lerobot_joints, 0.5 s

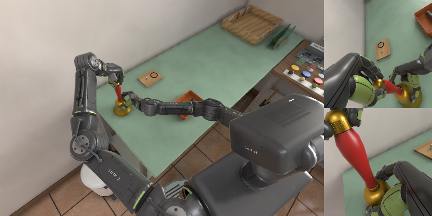R joints 60 1 -74 68 5 -52 129, 645 139 61, 40 69 -60, 87 -49 1, 55, tips 15 10 125, 24 78 126, 7 83 125, -10 42 56, -22 42 51. L joints 89 25 -66 51 97 -77 -39, 640 140 214, 1 0 -100, -45 89 0, 17, tips 17 -32 124, 22 -63 125, 3 -65 125, -12 -59 122, -28 -62 109. Torso joints 419. Base. Camera 56 288 855, 47 -34 -82, -51 -86 7
{"right_j1.pos": 60.1, "right_j2.pos": 0.8, "right_j3.pos": -74.4, "right_j4.pos": 67.5, "right_j5.pos": 4.6, "right_j6.pos": -52.4, "right_j7.pos": 128.8, "right_grip.pos": 57, "right_thumb_x.pos": 15.4, "right_thumb_y.pos": 10.3, "right_thumb_z.pos": 124.5, "right_index_x.pos": 24.2, "right_index_y.pos": 77.9, "right_index_z.pos": 125.6, "right_middle_x.pos": 6.6, "right_middle_y.pos": 82.6, "right_middle_z.pos": 125.3, "right_ring_x.pos": -9.7, "right_ring_y.pos": 42.4, "right_ring_z.pos": 55.8, "right_little_x.pos": -22.0, "right_little_y.pos": 41.9, "right_little_z.pos": 51.0, "left_j1.pos": 88.8, "left_j2.pos": 24.7, "left_j3.pos": -66.2, "left_j4.pos": 51.4, "left_j5.pos": 96.7, "left_j6.pos": -77.4, "left_j7.pos": -38.5, "left_grip.pos": 17, "left_thumb_x.pos": 16.7, "left_thumb_y.pos": -32.4, "left_thumb_z.pos": 123.7, "left_index_x.pos": 21.6, "left_index_y.pos": -63.3, "left_index_z.pos": 125.0, "left_middle_x.pos": 3.5, "left_middle_y.pos": -64.7, "left_middle_z.pos": 125.5, "left_ring_x.pos": -12.4, "left_ring_y.pos": -59.4, "left_ring_z.pos": 121.8, "left_little_x.pos": -28.0, "left_little_y.pos": -61.8, "left_little_z.pos": 109.2, "t1.pos": 419.1, "forward.pos": 0.0, "left.pos": 0.0, "turn_left.pos": 0.0}

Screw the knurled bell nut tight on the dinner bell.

{"right_j1.pos": 60.0, "right_j2.pos": 0.8, "right_j3.pos": -74.5, "right_j4.pos": 67.6, "right_j5.pos": 4.6, "right_j6.pos": -52.3, "right_j7.pos": 128.8, "right_grip.pos": 42, "right_thumb_x.pos": 15.7, "right_thumb_y.pos": 31.6, "right_thumb_z.pos": 122.1, "right_index_x.pos": 23.0, "right_index_y.pos": 68.7, "right_index_z.pos": 124.1, "right_middle_x.pos": 6.3, "right_middle_y.pos": 72.2, "right_middle_z.pos": 123.7, "right_ring_x.pos": -9.9, "right_ring_y.pos": 41.9, "right_ring_z.pos": 56.0, "right_little_x.pos": -21.7, "right_little_y.pos": 41.9, "right_little_z.pos": 50.9, "left_j1.pos": 88.2, "left_j2.pos": 28.8, "left_j3.pos": -68.4, "left_j4.pos": 62.4, "left_j5.pos": 88.8, "left_j6.pos": -71.4, "left_j7.pos": -16.5, "left_grip.pos": 25, "left_thumb_x.pos": 17.1, "left_thumb_y.pos": -28.4, "left_thumb_z.pos": 124.1, "left_index_x.pos": 21.0, "left_index_y.pos": -66.6, "left_index_z.pos": 125.1, "left_middle_x.pos": 3.4, "left_middle_y.pos": -67.8, "left_middle_z.pos": 125.5, "left_ring_x.pos": -12.4, "left_ring_y.pos": -63.5, "left_ring_z.pos": 121.8, "left_little_x.pos": -28.0, "left_little_y.pos": -65.9, "left_little_z.pos": 109.2, "t1.pos": 419.0, "forward.pos": 0.0, "left.pos": 0.1, "turn_left.pos": 0.0}
